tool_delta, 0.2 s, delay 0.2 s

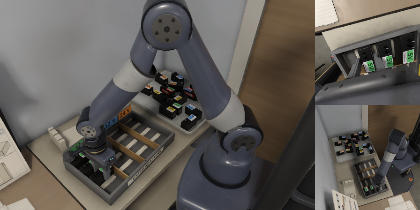R -164 659 475, 1 100 0, -80 1 60, 38. Base. Camera 705, 2 62 79, 100 -3 0

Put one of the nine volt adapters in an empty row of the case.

R500500488500500500500 B500500500
